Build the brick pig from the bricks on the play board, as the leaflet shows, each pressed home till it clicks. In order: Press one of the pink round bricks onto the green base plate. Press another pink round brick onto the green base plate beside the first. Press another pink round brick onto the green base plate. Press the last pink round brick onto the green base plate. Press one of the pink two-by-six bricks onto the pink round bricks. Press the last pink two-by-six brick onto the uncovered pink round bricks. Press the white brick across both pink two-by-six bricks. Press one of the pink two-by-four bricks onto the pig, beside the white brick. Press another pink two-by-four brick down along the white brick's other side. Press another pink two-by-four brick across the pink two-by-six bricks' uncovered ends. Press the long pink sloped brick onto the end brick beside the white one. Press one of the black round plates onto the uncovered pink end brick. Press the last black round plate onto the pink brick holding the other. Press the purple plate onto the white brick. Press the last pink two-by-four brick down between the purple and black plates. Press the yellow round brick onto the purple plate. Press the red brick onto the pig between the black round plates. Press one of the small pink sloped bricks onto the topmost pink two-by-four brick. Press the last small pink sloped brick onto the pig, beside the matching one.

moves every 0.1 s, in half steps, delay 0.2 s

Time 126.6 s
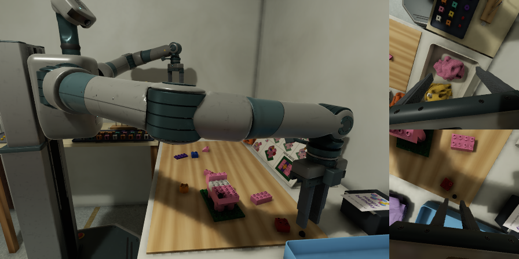C517 R574594362499600500592501538034e491518341 L470537607500600500442500581128e388491622

R498522500
R498542502
R498558502
R498554502
R498538500
R496518500500500498466
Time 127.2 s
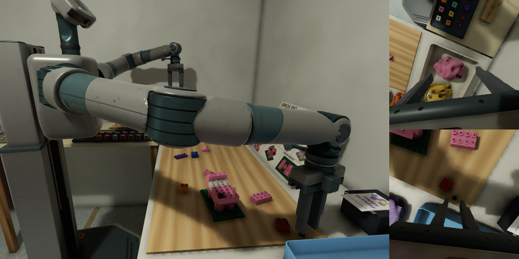C517 R574601362500600500593500538034e492522342 L470537607500600500442500581128e388491622

R498504500
hold
hold
hold
hold
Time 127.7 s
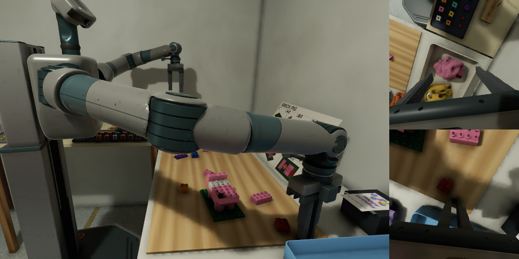C517 R574605362500600500593500538015e491523342 L470537607500600500442500581128e388491622

R498478500
R498456500
R498432500
R494418500
R482410507500494502500
R466408515500486502500
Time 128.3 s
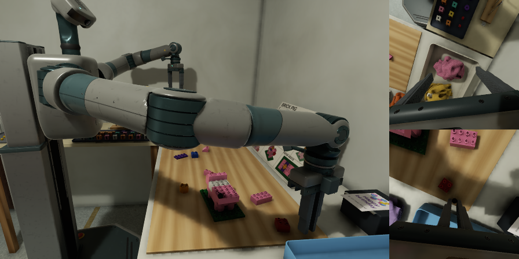C517 R574596362500600500593500538015e491519341 L470537607500600500442500581128e388491622

R443414530500476502500
R419422541500466500500
R402440551502458500500
R388460558502454502500e456482451
R384482560502450502500
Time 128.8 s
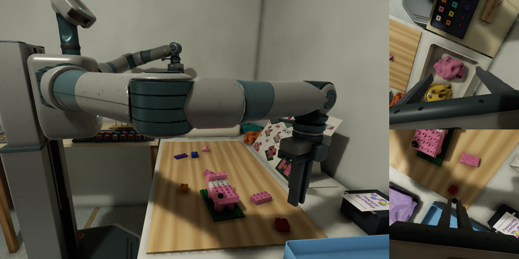C517 R562579368501600499584500554015e484513332 L470537607500600500442500581128e388491622

R382498560500450504500
R390508556502454502500
R404514551502460502500
R425516538502470502500
R449516528500478502500
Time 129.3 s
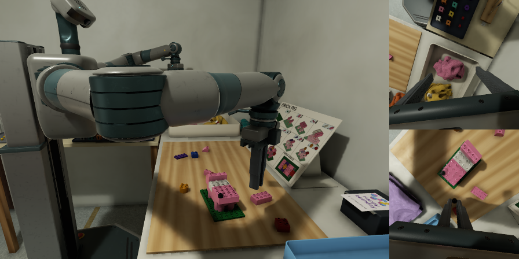C517 R540578380501600500562500578015e475512323 L470537607500600500442500581128e388490622

R470510515
hold
hold
R496500500
hold
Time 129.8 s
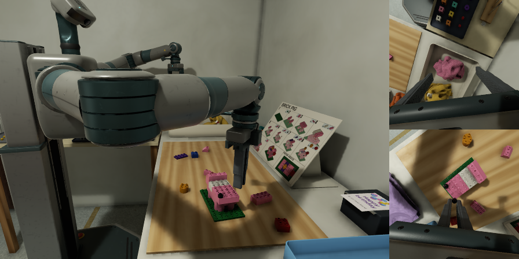C517 R533580383500600500554500584015e474513322 L470537607500600500442500581128e388490622

hold
R502514502498498512500
R504528504497496522500
R506538504493496532500
R504536504493496532500
R500528502493498522500
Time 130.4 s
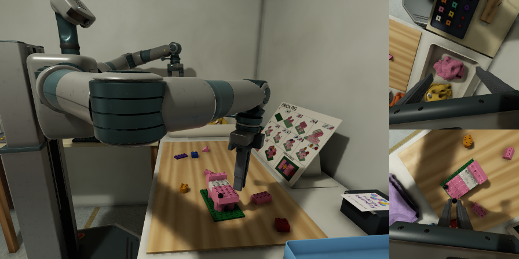C517 R534584384490599498553507585015e479514327 L470537607500600500442500581128e388490622

R498520500
hold
R498504498500500500500
hold
hold
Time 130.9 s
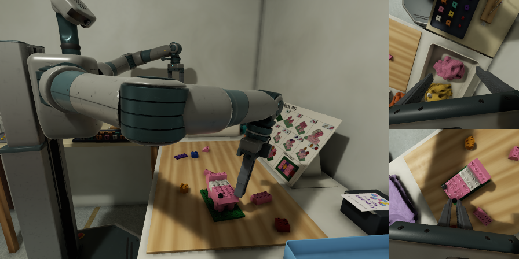C517 R534588384480598495551515585015e483516331 L470537607500600500442500581128e388490622

R496502498
R494502498
R492502498
R490502498
R492502500504500492500
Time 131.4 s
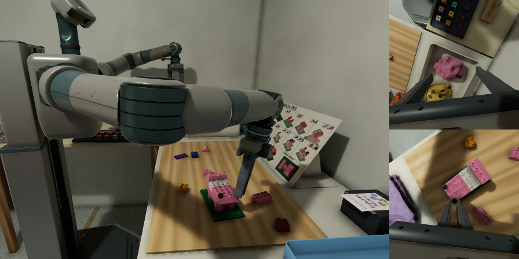C517 R534588384480598495551515585015e483516331 L470537607500600500442500581128e388490622

R494500500505500484500
R494500498507500478500
R496500498507500476500
R496502500505500480500
R498506502505500484500e479498481
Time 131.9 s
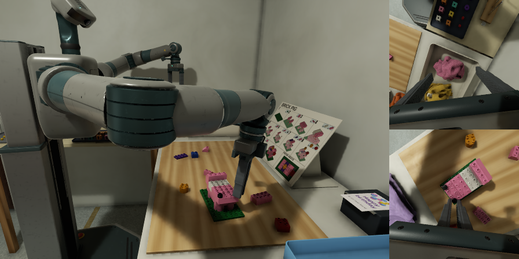C517 R533588384491600498552506585015e478516326 L470537607500600500442500581128e388490622

R498506502504500488500
hold
R498504502502500494500
R498504500502500496500
R498502500
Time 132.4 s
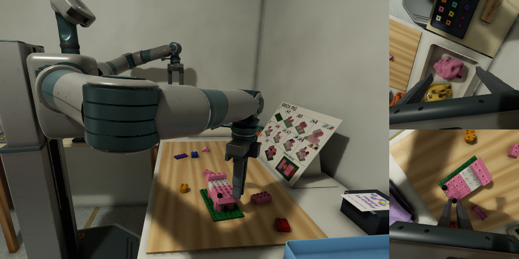C517 R533589384500600500552500585015e474515322 L470537607500600500442500581128e388490623

R498500500500500502500
hold
hold
hold
R498500500500500500510
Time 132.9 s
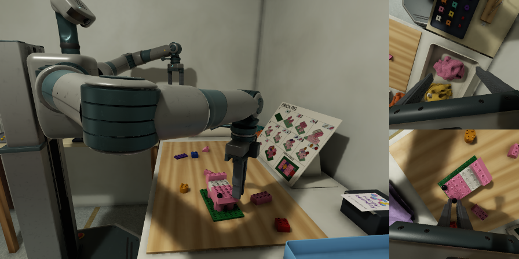C517 R533589384500600500552500585015e474515322 L470537607500600500442500581128e388490623

hold
R498498500
hold
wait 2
R498494500
R498478500
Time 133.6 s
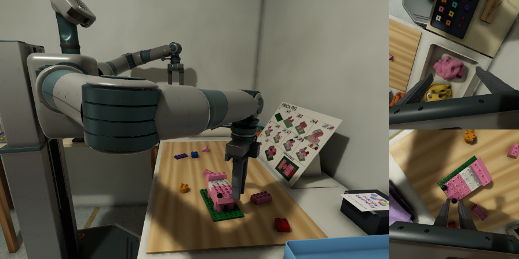C517 R533589384500600500552500585025e474515322 L470537607500600500442500581128e388490623

R498460502
R491446516500502500500
R481442539500504500500
R466450571500508500500
R453462600498512500540e541484539
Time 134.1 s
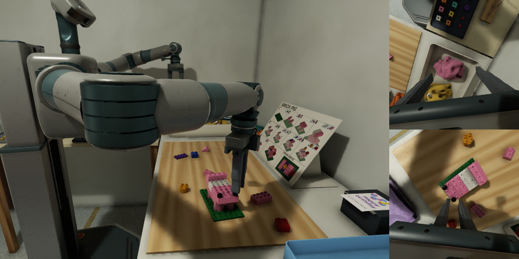C517 R532581386500600501553500585025e475513323 L470537607500600500442500581128e388490623

R444476622498514500540e556484556
R436486636500516500540e562486566
R433496642500516500514e569494578
R431502644502516500500e571494590
R431508646502516500500
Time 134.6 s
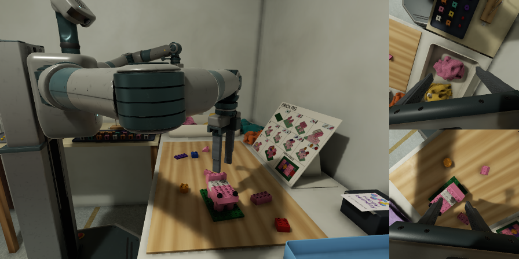C517 R521576411500600499561500579072e485510334 L470537607500600500442500581128e388490622

R431514644502516502500
R431520644502516502500
R431526644502516502500
R431530644502516500500e563516642
R431532644502518500500e555518648
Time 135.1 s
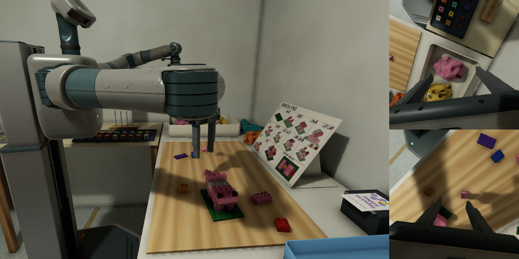C517 R507580441500600500570500572072e500511357 L470537607500600500442500581128e388491622

R431534644502518500500e547518655
R431536642502516500500
R436534634502514500500
R442532622502514500500
R451530600502512500500
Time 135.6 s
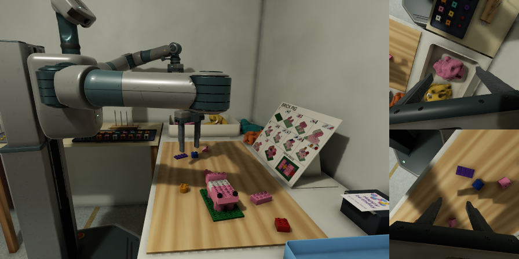C517 R493587471500600499578500563072e510515388 L470537608500600500442500581128e388490622

R461528579502510500500
R474526553
R483522535
R491512516
R494506506
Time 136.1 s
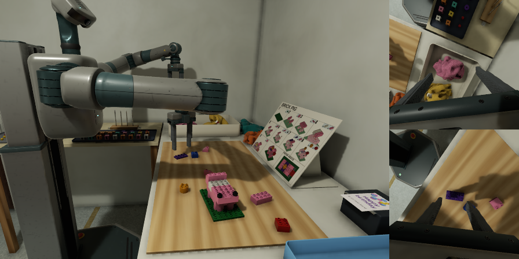C517 R486593488500600500582500557072e511520407 L470537608500600500442500581128e388490622

hold
R498500498500502500500
hold
hold
hold
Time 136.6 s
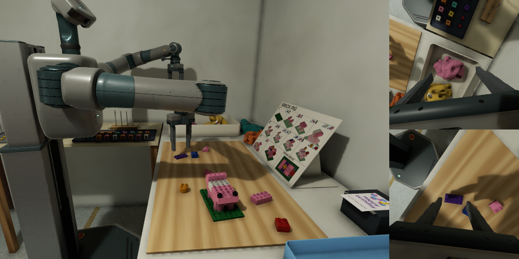C517 R485594489500600500582500557072e511521408 L470537608500600500442500581128e388490622

R500520496
R500540496
R498556496
R500554498
R498538498
R498518498500500500479
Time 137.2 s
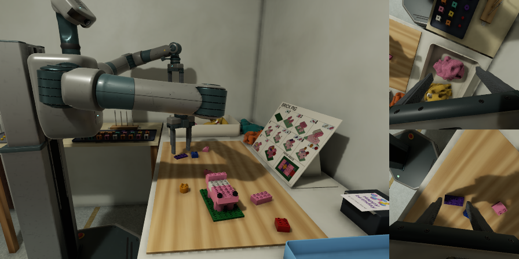C517 R486601489500600500582500557072e510526408 L470537608500600500442500581128e388490622

R498504498
hold
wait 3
R498486498
R498470498
R500454498e504466500
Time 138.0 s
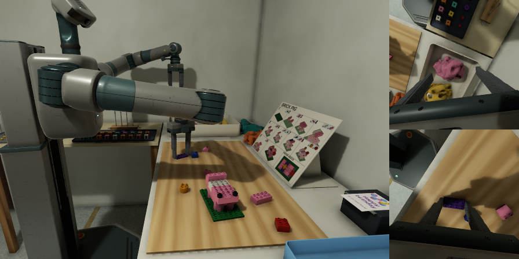C517 R486604489499600499582501557063e510527408 L470537608500600500442500581128e388490622

R500444494
R507442480500502498500
R515442461500504500500
R526444431500508500500
R537446405500512500500
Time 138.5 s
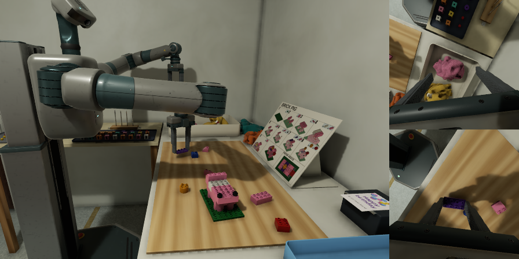C517 R486595487500600500583500556063e511520405 L470537608500600500442500581128e388491622

R546450382500514500500
R552454368500516500500
R555456362500516500500e471472353
R555460360498516500500e461472355 Le506500500
R555464360498516500500e453474357
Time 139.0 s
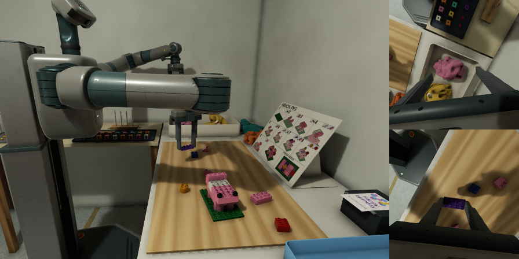C517 R495584466500600501587500549063e508514379 L470537607500600500442500581128e388490622

R553470360498516500500
R555474360500518500500
R555482360500518500500
R555492358500518500500
R553498360498516500500e433502400
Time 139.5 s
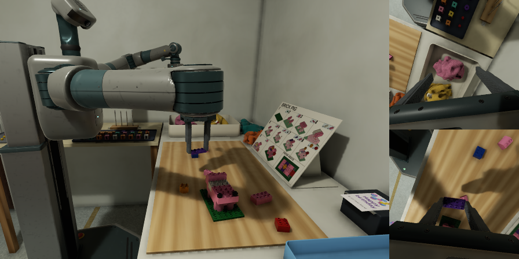C517 R507578438500600501592500538063e497510350 L470537608500600500442500581128e388491622

R552502370498516500500
R546504382498514498500
R539508403498512498500
R529510423498508498500
R520510445500506500500
